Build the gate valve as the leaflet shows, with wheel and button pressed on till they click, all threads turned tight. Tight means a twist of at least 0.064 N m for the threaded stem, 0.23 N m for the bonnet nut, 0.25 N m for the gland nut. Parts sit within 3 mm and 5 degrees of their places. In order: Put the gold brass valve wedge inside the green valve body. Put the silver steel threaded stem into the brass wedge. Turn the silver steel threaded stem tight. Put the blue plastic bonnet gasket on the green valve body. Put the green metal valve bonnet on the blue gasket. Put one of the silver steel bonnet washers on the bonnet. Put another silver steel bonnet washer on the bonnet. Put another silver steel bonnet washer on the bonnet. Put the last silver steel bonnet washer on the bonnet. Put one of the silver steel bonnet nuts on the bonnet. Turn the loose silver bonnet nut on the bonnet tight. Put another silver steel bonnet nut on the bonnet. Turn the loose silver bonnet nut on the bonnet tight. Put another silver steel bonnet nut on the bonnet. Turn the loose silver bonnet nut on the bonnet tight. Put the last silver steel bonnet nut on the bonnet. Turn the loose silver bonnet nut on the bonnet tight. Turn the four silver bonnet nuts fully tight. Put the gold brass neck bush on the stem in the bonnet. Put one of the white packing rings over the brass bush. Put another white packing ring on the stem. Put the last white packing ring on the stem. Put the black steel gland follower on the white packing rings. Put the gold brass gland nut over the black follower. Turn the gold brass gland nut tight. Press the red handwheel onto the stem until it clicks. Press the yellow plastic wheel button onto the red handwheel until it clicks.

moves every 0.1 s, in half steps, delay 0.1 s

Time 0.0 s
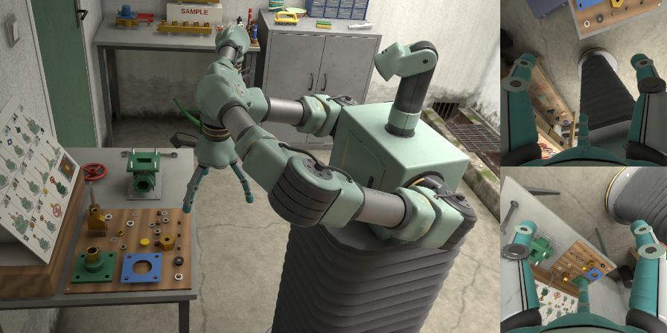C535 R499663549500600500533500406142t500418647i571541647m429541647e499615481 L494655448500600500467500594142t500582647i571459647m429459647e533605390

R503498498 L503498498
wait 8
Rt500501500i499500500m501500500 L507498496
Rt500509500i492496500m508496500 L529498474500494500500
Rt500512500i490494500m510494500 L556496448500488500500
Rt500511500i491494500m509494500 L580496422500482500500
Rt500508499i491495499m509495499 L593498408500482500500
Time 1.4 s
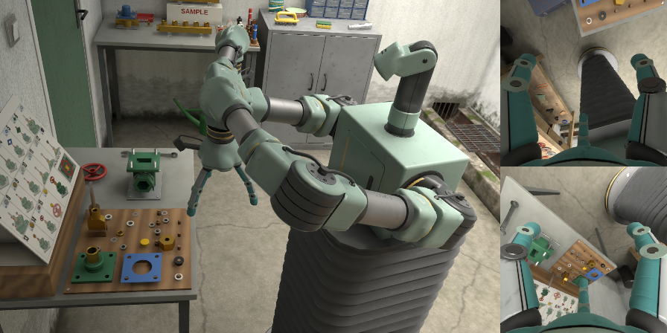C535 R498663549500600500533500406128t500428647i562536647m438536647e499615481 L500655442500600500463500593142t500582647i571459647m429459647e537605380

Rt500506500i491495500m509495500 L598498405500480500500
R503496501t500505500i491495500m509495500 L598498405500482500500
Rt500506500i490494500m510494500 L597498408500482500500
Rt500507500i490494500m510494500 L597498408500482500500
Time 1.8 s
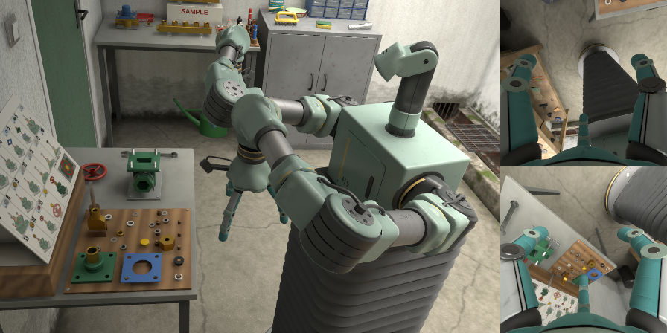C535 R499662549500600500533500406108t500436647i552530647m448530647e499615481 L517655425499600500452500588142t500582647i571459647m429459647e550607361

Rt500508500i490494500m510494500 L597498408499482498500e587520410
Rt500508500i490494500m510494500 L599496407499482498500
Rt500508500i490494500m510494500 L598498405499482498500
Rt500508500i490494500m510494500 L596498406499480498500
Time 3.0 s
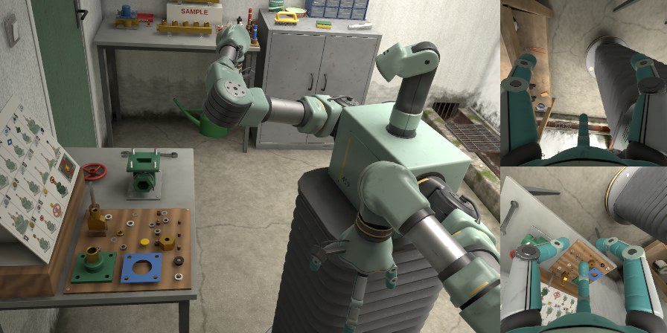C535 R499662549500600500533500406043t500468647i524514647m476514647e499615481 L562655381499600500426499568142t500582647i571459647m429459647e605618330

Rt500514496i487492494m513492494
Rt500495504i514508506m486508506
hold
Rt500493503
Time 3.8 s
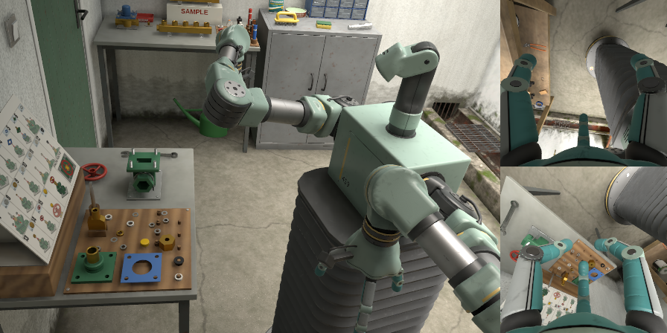C535 R499662549500600500533500406039t500472647i524514646m476514646e499615481 L564655380500600500425500566142t500582647i571459647m429459647e607618330

hold
hold
hold
R501490502e499496498 L502488503e497490499
R501476502e499480498 L502474503e497476499
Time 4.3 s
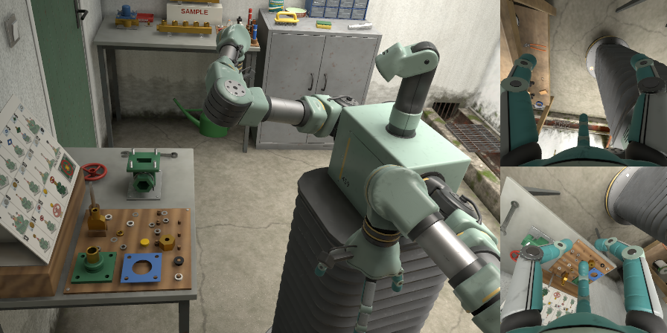C535 R499662549500600500533500406040t500472647i524514647m476514646e499615481 L564655380500600500425500566142t500582647i571459647m429459647e607618330

R502462503e499466498 L501460502e497462499
R502460503e499466498 L501460502e497462499
R502474503e499480498 L502472503e497474499
hold
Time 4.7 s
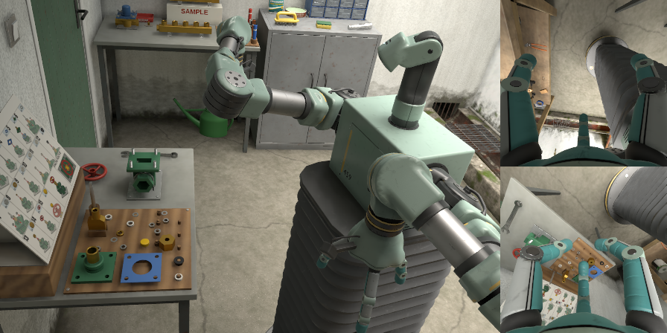C535 R499655549500600500533500406040t500472647i524514647m476514647e499608481 L564648380500600500425500566142t500582647i571459647m429459647e607612330

hold
hold
hold
hold
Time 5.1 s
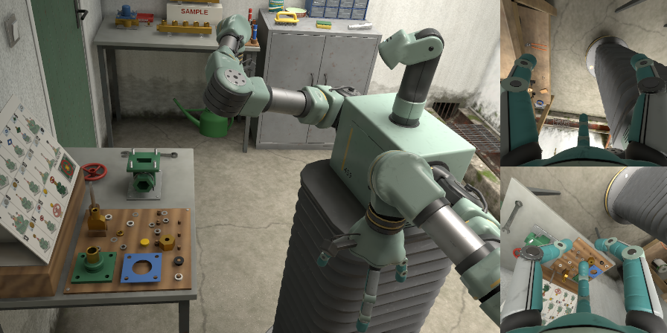C535 R499655549500600500533500406040t500472647i524514647m476514647e499608481 L564648380500600500425500566142t500582647i571459647m429459647e607611330

B501499500
B507494499
B516485498
B526475497
B534467496
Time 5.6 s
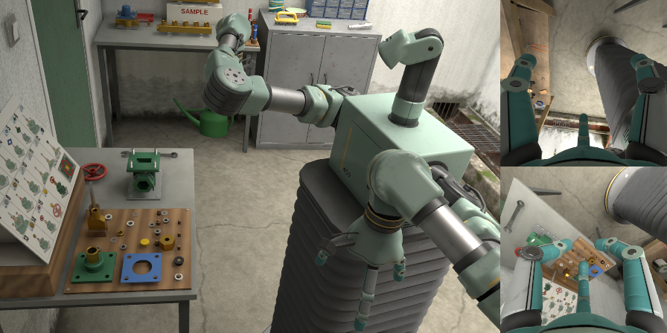C535 R497654550499600500533501405040t500472647i524514647m476514647e495608483 L562648381499600500425499566142t500582647i571459647m429459647e603611332

B540461495
B544457494
B546456494
B545457494
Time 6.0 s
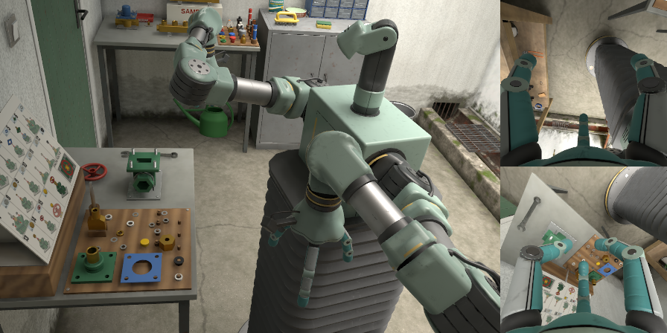C535 R473656564501600500531500405040t500472647i524514647m476514647e469608498 L534648394500600500426500567142t500582647i571459647m429459647e573611344

B542460495
B536465495
B529472496
B520481497
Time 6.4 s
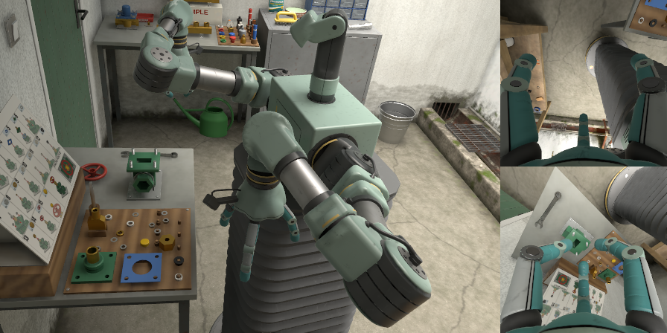C535 R453656576501600500530500405040t500472647i524514647m476514647e450608508 L512648404500600500427500568142t500582647i571459647m429459647e553611353

B510491499
hold
hold
hold
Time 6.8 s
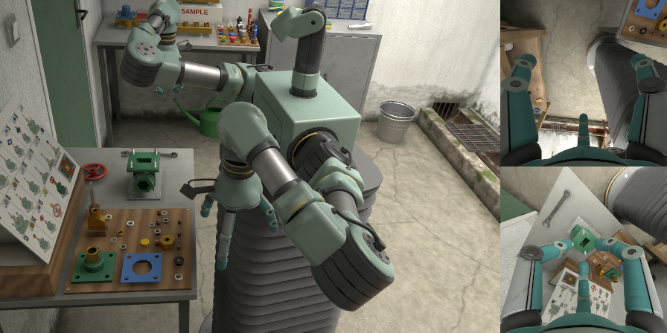C535 R449656579501600500529499404040t500472647i524514647m476514647e447607510 L507648407500600500427500568142t500582647i571459647m429459647e550612355

R497500502
hold
hold
hold
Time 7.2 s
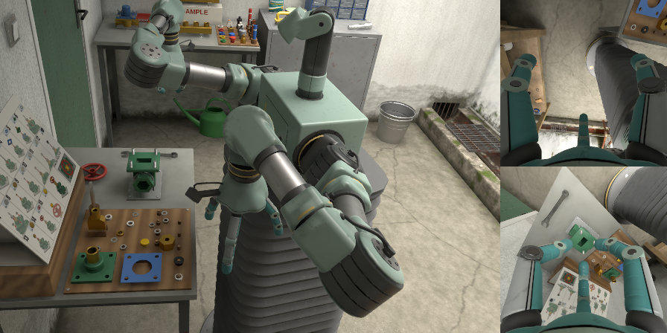C535 R449655578500600500529500404040t500472647i524514647m476514647e447608510 L507648406500600500427500568142t500582647i571459647m429459647e549611355

hold
hold
hold
hold
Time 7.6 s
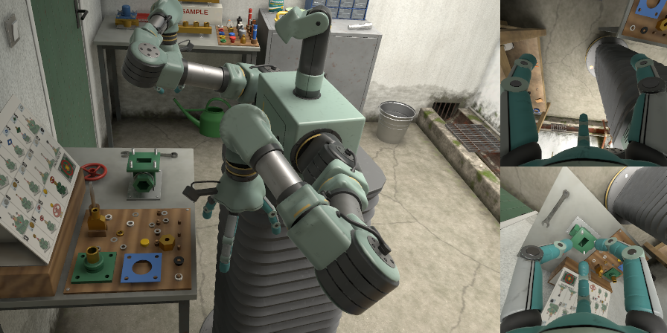C535 R449655578500600500529500404040t500472647i524514647m476514647e447608510 L508648406500600500427500568142t500582647i571459647m429459647e549611355

hold
R500498504
R503494505502500499500
R508488509503500498500
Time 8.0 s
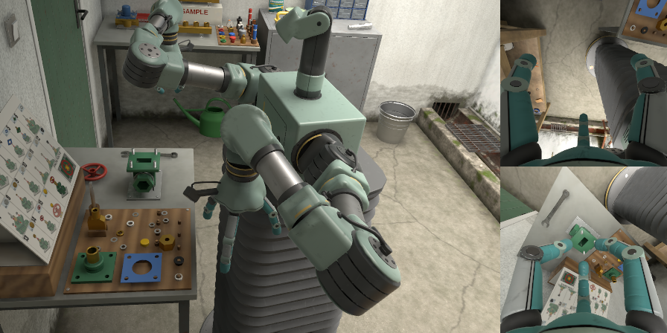C535 R449655578500600500529500404040t500472647i524514647m476514647e447608510 L507648406500600500427500568142t500582647i571459647m429459647e549611355

R510480513505500497500e497508502
R511474519510500497500e496510505
R513466523511498496500e494512506
R516458525514498492500e494510506
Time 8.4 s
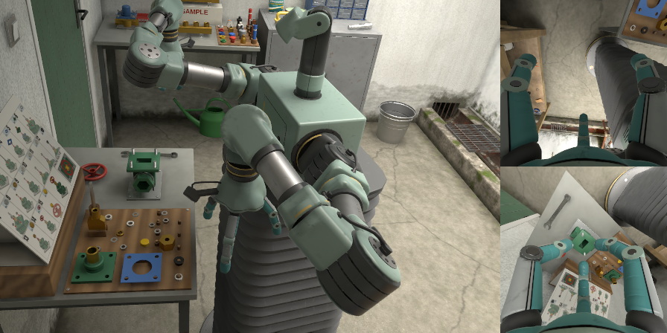C535 R451652580502600503529503404040t500472647i524514647m476514647e446608510 L508648406500600500427500568142t500582647i571459647m429459647e549611355

R520448528517500490500e493512508
R525440527519502489500e492514507
R529432527523502487500e493514508
R532424523524502486500e493514511
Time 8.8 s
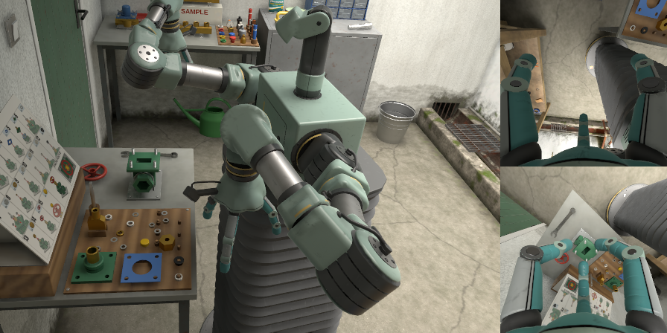C535 R454642585508599515530512405040t500472647i524514647m476514647e445610512 L508648406500600500427500568142t500582647i571459647m429459647e549611355

R534416520528504484500e492518509
R538408515530506483500e491518512
R542404506532508480500e491522512
R545400495534510479500e491524512
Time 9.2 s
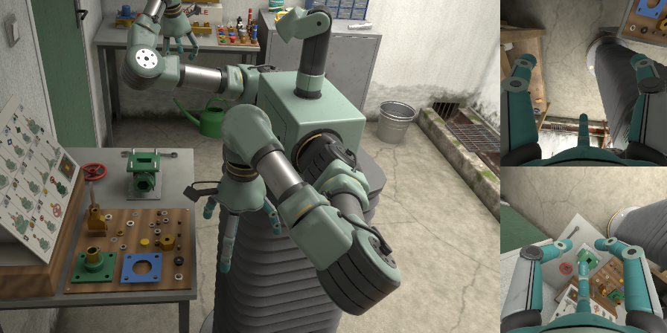C535 R460629588516594529530524407040t500472647i524514647m476514647e444612514 L508648406500600500427500568142t500582647i571459647m429459647e549611355

R546396483536512478500e492524509
R547392469536516478500e491522512
R546392456537518477500e491524512
R546396439539522476500e491528512
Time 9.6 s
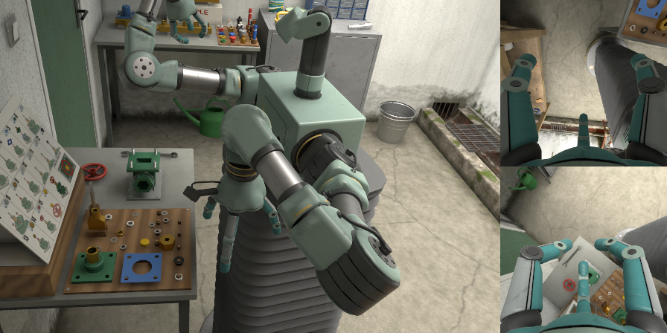C535 R469608585533581549527542413040t500472647i524514647m476514647e442616516 L508648406500600500427500568142t500582647i571459647m429459647e549611355

R543402425540524477500e491532512
R541412410541528479500e491534512
R545424405541530491500e491522517
R550440405540532505500e494506517
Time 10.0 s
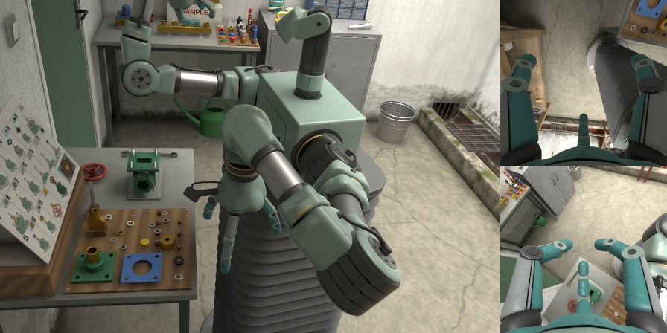C535 R477590571551561561521560423040t500472647i524514647m476514647e440621519 L508648406500600500427500568142t500582647i571459647m429459647e549611355

R553456406539532517500e494496522
R553472406540532521500e494498522
R547482404541532523500e494498522
R539496407541530523500e494500522
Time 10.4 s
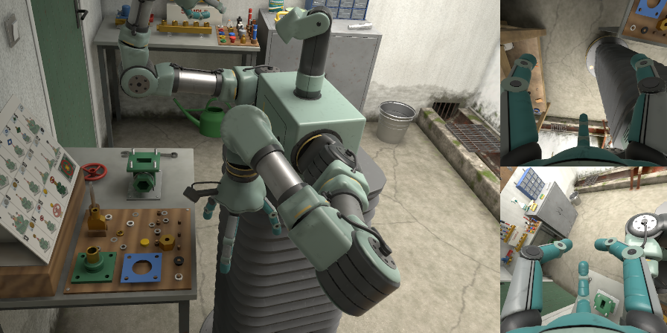C535 R486582553558550565501579439040t500472647i524514647m476514647e439620523 L508648406500600500427500568142t500582647i571459647m429459647e549611355

R532506406541530523500e494502522
R525516410541528523500e496498521
R519526416540526521500e496500521
R514534423540524521500e496502521
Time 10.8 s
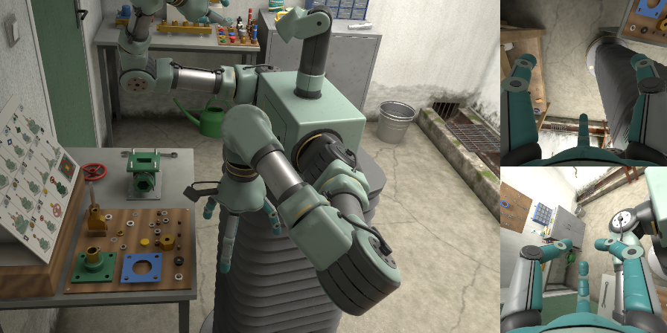C535 R491583537562542566482590459040t500472647i524514647m476514647e438620526 L508648406500600500427500568142t500582647i571459647m429459647e549611355

R509538431537524521500e495508519
R505542440536522519500e495506516
R502546446533520518500e495508516
R498548453533518518500e496506518
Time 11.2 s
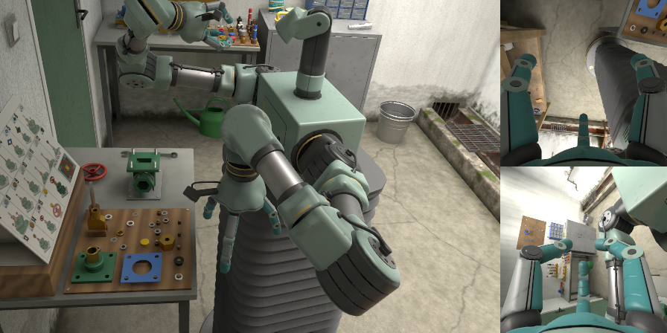C535 R492591522568533566465593489040t500472647i524514647m476514647e437620532 L508648406500600500427500568142t500582647i571459647m429459647e549611355

R496548461532516516500e496508518
R493546467529514516500e497510511
R494542473526514513500e497510511
R495538480525512511500e498508508
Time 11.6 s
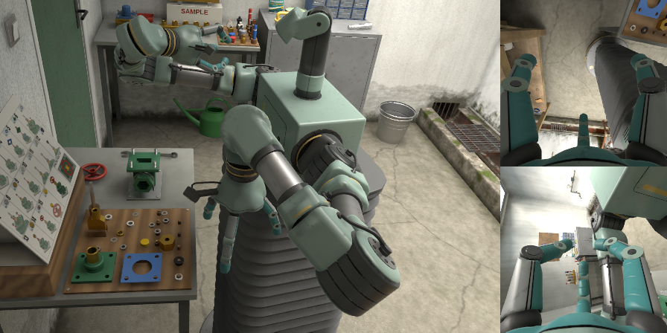C535 R491598515571527565457590509040t500472647i524514647m476514647e437620534 L508648406500600500427500568142t500582647i571459647m429459647e549611355

R496536484521510509500e498510508
R494530490518508508500e498510508
R496526493513506507500e498510508
R498520497512506505500
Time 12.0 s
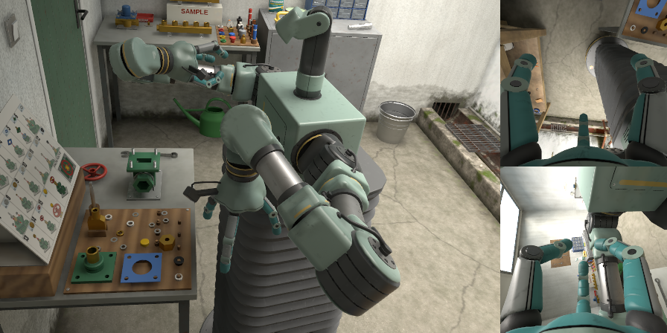C535 R489606511574522564453584526040t500472647i524514647m476514647e436620537 L508648406500600500427500568142t500582647i571459647m429459647e549611355

R501514497509504504500
R503508501
hold
hold
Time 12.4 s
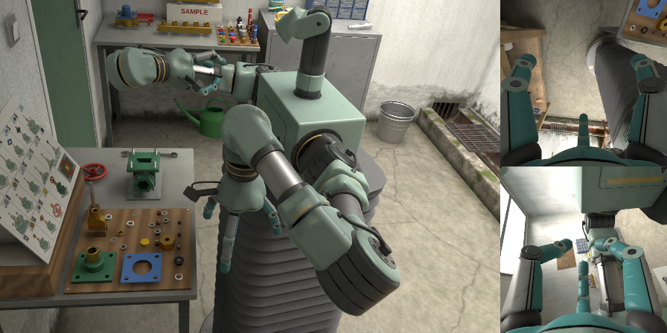C535 R489608510575520563452582531040t500472647i524514647m476514647e436621538 L508648406500600500427500568142t500582647i571459647m429459647e549611355

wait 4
R506498506
hold
hold
hold
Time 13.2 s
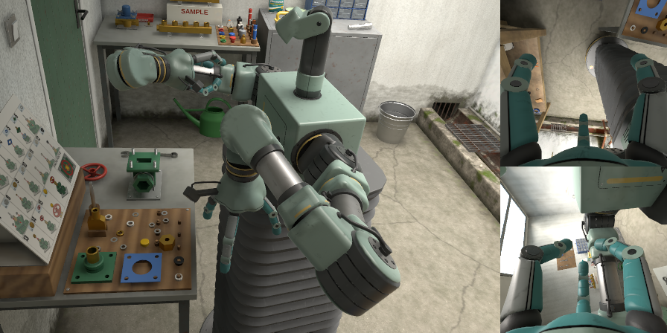C535 R489608510575520563451582531040t500472647i524514647m476514647e436621538 L508648406500600500427500568142t500582647i571459647m429459647e549611355

hold
R504504500500502504500
R504522491501510513500
R503546477501520527500
R496574465503532542500e500488521
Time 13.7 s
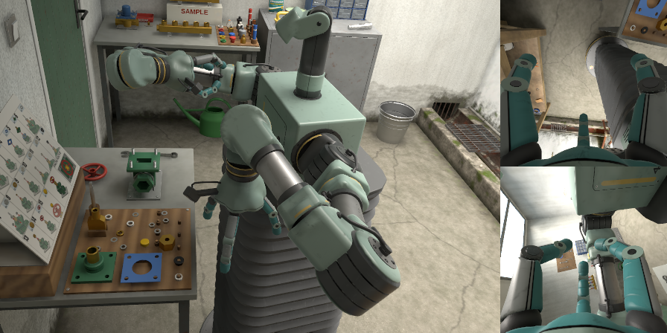C535 R489612508576525560447578534040t500472647i524514647m476514647e436620539 L508648406500600500427500568142t500582647i571459647m429459647e549611355

R483600454505542557500e501478527
R462622448505552570500e504468535
R435638445504560580500e505468541
R403646449504566588500e506466547
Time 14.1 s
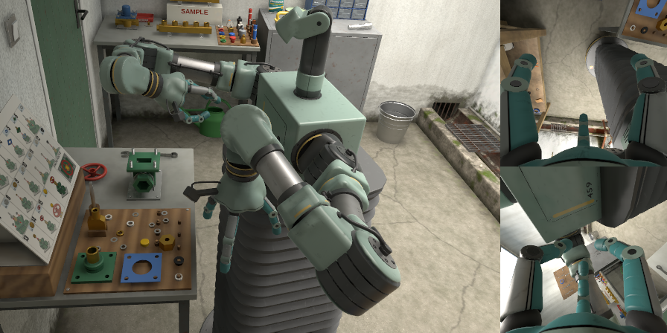C535 R483634498575554538435552555040t500472647i524514647m476514647e437616545 L508648406500600500427500568142t500582647i571459647m429459647e549611355

R372642460503570590500e508464551
R346628475503570590500e511462551
R330610492499566588500e511466549
R327588506498560582500e513468548
